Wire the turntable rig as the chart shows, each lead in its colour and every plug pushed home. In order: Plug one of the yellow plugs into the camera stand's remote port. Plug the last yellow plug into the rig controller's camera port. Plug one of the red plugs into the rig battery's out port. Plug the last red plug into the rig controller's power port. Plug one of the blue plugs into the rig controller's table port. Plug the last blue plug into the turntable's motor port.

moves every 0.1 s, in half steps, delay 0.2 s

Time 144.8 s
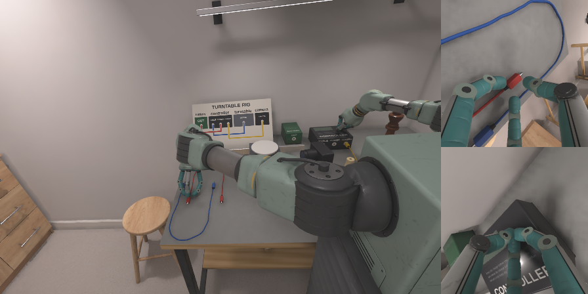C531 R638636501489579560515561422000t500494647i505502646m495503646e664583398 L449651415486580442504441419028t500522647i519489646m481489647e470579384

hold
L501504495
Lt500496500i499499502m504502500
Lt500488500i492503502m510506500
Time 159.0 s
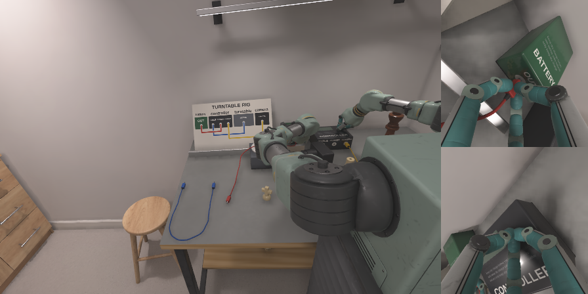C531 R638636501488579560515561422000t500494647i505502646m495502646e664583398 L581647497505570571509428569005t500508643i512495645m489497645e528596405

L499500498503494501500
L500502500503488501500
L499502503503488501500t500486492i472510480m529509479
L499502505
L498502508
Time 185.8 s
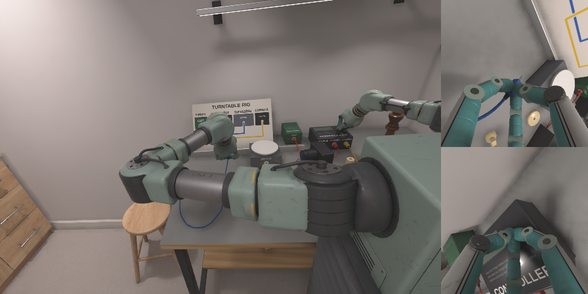C531 R638636501489579560515561422000t500494647i505502646m495502646e664583398 L495621438506583555507445583003t500505642i511496645m489496645e446575349

L634434542t500496498
L639444539501498506500i469508478
L642452540
L645460538501498506500m532508477
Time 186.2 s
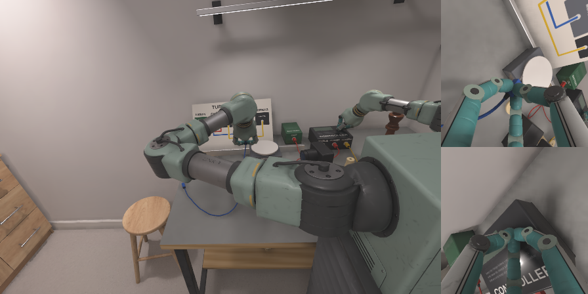C531 R638636501489579560515561422000t500494647i505502646m495502646e664583398 L514611444505584555507445583003t500505642i511496645m489496645e455573367

L647468537501498506500t500497498
L648478536t500497499
L649488533500496504500i469507477m532507477
L651496532497496502500t500497499
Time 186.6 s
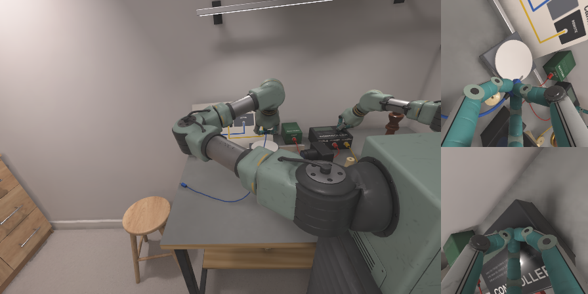C531 R638636501489579560515561422000t500494647i505502646m495502646e664583398 L536605450502583555508445583003t500505642i511496645m489496645e470569385

L650504531494496501500t500498499
L649514529492496502500
L648526527489496502500i468507477
L644538525489496502500t500499500
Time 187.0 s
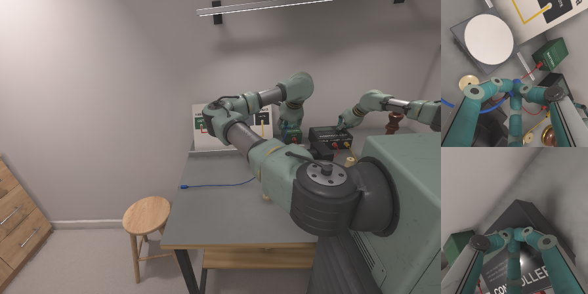C531 R638636501488579560515561422000t500494647i505502646m495502646e664583398 L558604456500585553507447584003t500506643i511496645m489496645e490565399

L640552522
L634566519
L626582517502500499500t500499500
L614594517509500499500
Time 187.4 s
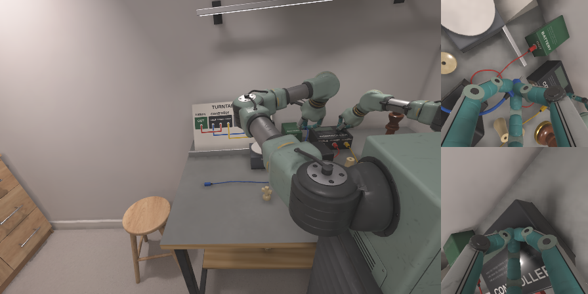C531 R638636501488579560515561422000t500494647i505502646m495502646e664583398 L580610460498587549506451587004t500506643i511496645m489496645e513565407

L604606516515502498500m533506476
L593614517521502500500t500500501i468506476
L581616520524504498500
L564608527527504498500
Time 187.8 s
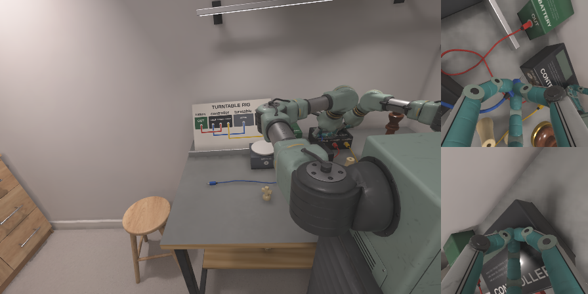C531 R638636501488579560515561422000t500494647i505502646m495502646e664583398 L598625463498585552506448585004t500506643i511496645m489496645e530574409

L550596534526504497500
L532574539524504498500
L519552540520504498500
L508530530
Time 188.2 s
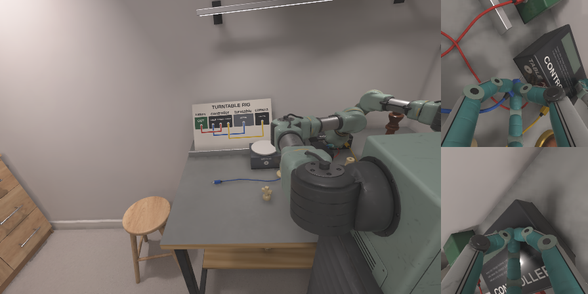C531 R638636501488579560515561422000t500494647i505502646m495502646e664583398 L608641467499578562507438578004t500506643i511496645m489496645e541586407

L503514517508502498500
hold
hold
hold
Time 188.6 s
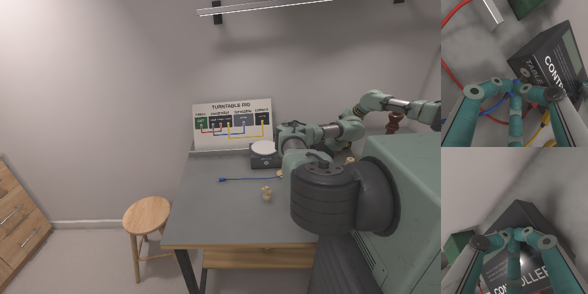C531 R638636501488579560515561422000t500494647i505502646m495502646e664583398 L610646472501574567508433574004t500506643i511496645m489496645e545592406

hold
hold
L497498499
L496500500
L493500500
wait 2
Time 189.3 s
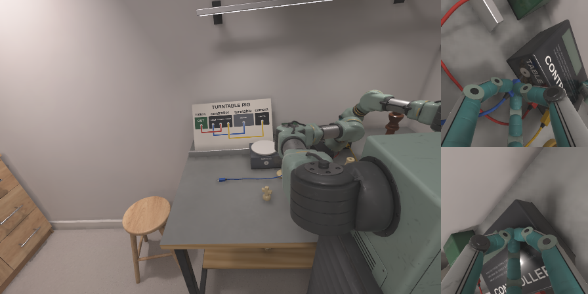C531 R638636501488579560515561422000t500494647i505502646m495502646e664583398 L610646472501573568507432573004t500506643i511496645m489496645e545592406

hold
L500498500
hold
hold
L500498504503500501500
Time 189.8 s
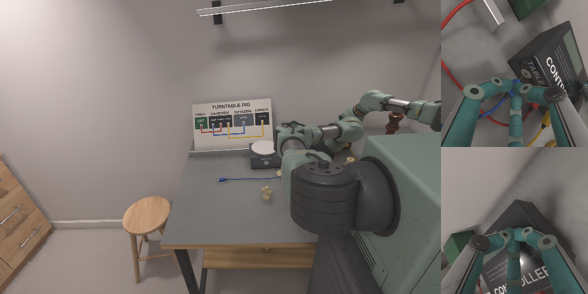C531 R638636501488579560515561422000t500494647i505502646m495502646e664583398 L609646472501573568507432573004t500506643i511496645m489496645e544592406

L502496508505502501500
L502498511
L501498513505502501500
L499500514505500501500
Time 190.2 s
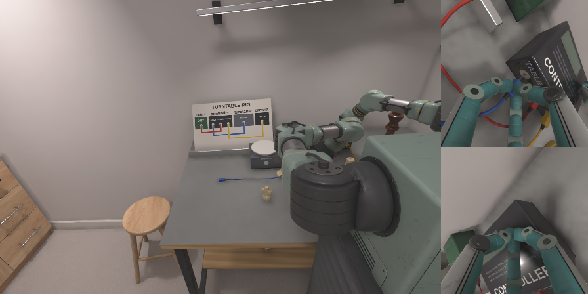C531 R638636501488579560515561422000t500494647i505502646m495502646e664583398 L610646472501573569508432572004t500506643i511496645m489496645e544592406

L501502513509500499500
L500502512511500498500
L499502514511500498500
L499502514509500499500t500501500
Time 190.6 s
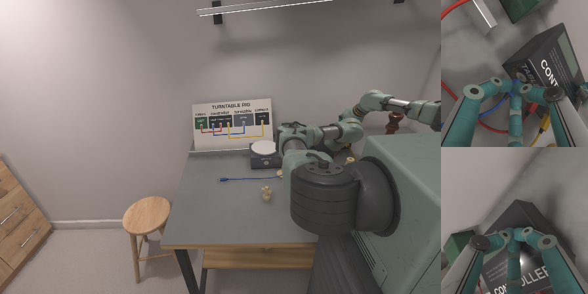C531 R638636501488579560515561422000t500494647i505502646m495502646e664583398 L610646474501570571509429570004t500505643i511495645m489496645e545592405

L498500517
L498498517
L498498520
L498498520
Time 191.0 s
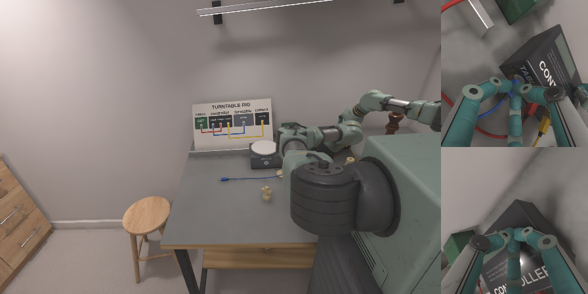C531 R638637501488579560515561422000t500494647i505502646m495502646e664583398 L610647476502567574508426567004t500506643i511494644m489495645e546594405

L497498523i467508477
hold
hold
hold
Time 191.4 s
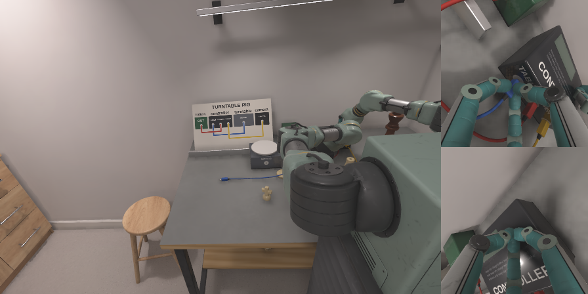C531 R638637501488579560515561422000t500494647i505502646m495502646e664583398 L610647477501567574508426567005t500506643i512494644m490495644e547594405

L498496508
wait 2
L499496503i483507490m516506490
L500496500i499500500m501500500
L500494496t500502500i501499500m499499500
L499488491t500501500i499500500
L499478482t500502500i500500499m499500499
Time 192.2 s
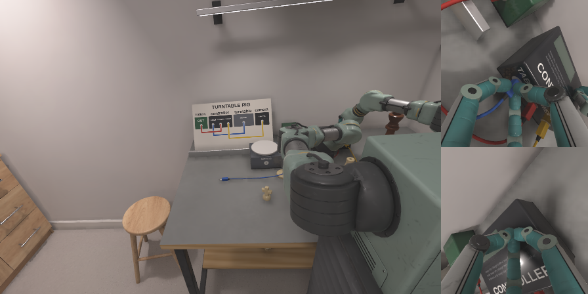C531 R638637501488579560515561422000t500494647i505502646m495502646e664583398 L610647478501567574509426567006t500506643i513494645m489494645e547593405

L498464476t500503500i501499499m498499499
L489444469497496499500t500510502i505496500m494496501
R500510496 L476426467495490499500t500511503i506495501
R498492492 L451412464487480498500t500510503i503497502m495497502
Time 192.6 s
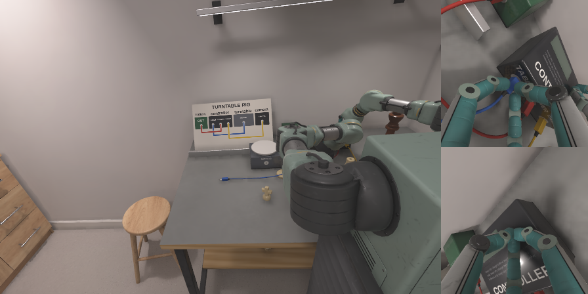C531 R638637501488579560515561422000t500494647i505502646m495502646e664583398 L610644476501567574508426566010t500508643i515493645m488494644e545593405

R497468488i472485476m527485477 L422406462480468498500
R496438470502502499500t500518488i478489483m521489484 L398408460475458496500t500503501
R493408448505502501500t500506495i492496494m508496494e577448478 L381414458469450495500m499499500
R490400420507504500500t500490500i508505500m492505500e596444467 L367426455468444493500t500501500
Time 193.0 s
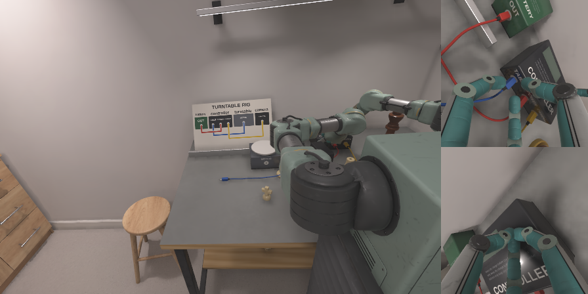C531 R638636500488580559515560422000t500494647i505503647m495503646e665583398 L605633471496570571502429570026t500520646i520489646m482490646e540587407

R485406400505504501500t500496500i503502500m497502500 L362436453469440490500
R485422386505504501500t500489501i510506501m491506501 L357450454473434490500
R485432384505504501500t500496500i505503501m496503501 L354462453478432490500
R487446387505504501500t500489500i511506500m490506500 L353474451483428491500
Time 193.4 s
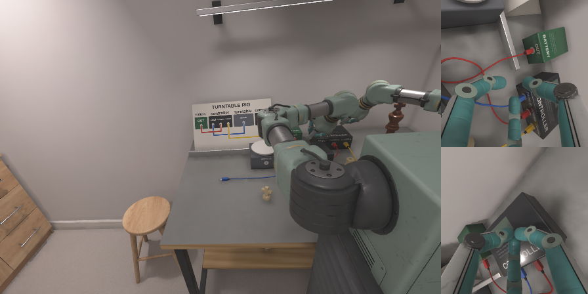C531 R637624494489578562514563423003t500490646i508504646m492504646e679575393 L589623466484579559483439578027t500521646i519489647m481489646e529577409

R491454397507502500500t500498500i503501500m497502500 L351484448490428494500
R494464411t500491500i508505500m491505500 L352494445495426496500
R495472429t500490500i509505500m490505500 L350504446499426498500
R498482453m491505500 L350514446500426500500
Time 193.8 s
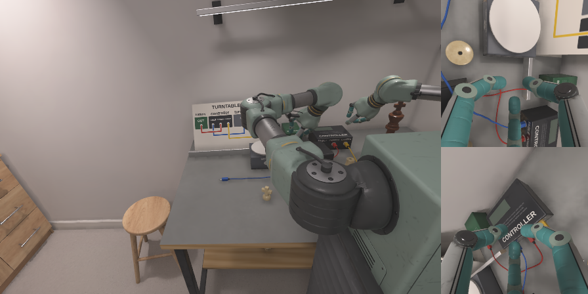C531 R635614475490575565512566425024t500480647i517510647m483510646e691569387 L564618457470586540450450570028t500522646i519489647m481489646e516566408

L351524448502428503500
R498494489500500500500 L354534453502432508500
L356544456503434510500
L359554462504438511500
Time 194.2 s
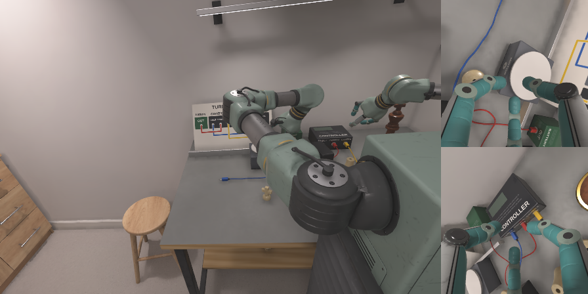C531 R635611466490574566512567426043t500470647i525515647m474515646e696567383 L541619449457587526427450547028t500522646i519489647m481489646e503559404

L361560468504442511500
L367570474503448510500
L371574478502454508500
L384574484501466506500e448560475
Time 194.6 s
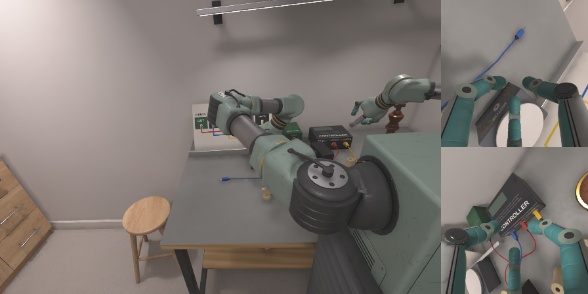C531 R635611466490574566511567426044t500470647i526515647m474515647e696567383 L522625444448584514419446523028t500522646i519489647m481489646e493559400

L400570487
L423560492500490504500
L443548494
L467530496
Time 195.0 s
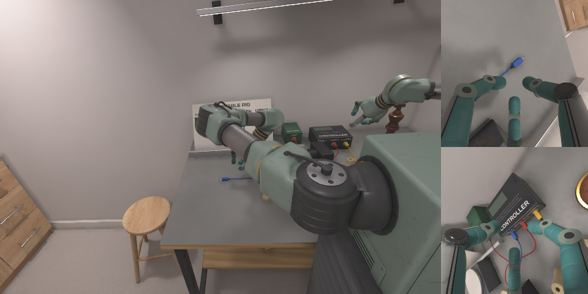C531 R635611466490574566511567426044t500470647i526515647m474515647e696567383 L501638440442582501418442502028t500522646i519489647m481489646e484567396

L484516496
hold
hold
hold
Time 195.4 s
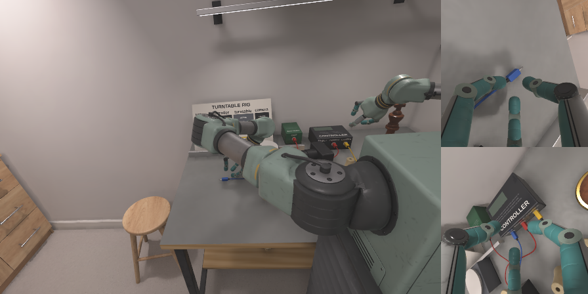C531 R635611466490574566511567426044t500470647i526515647m474515647e696567383 L494644440441581500419441501028t500522646i519489647m481489646e481572394

hold
hold
hold
L503496498
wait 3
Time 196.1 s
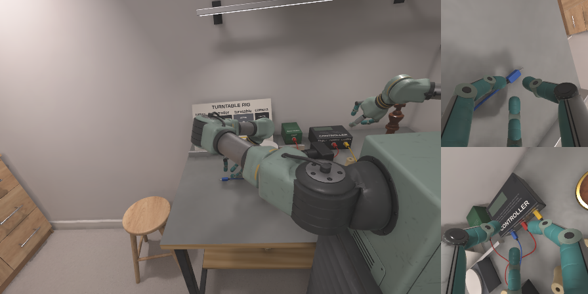C531 R635611466490574566511567426044t500470647i526515647m474515647e696567383 L494645439441581500419441501028t500522646i519489647m481489646e480572393

L501496497
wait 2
L492510498
L483524498500502500500
L472536500
L469542499
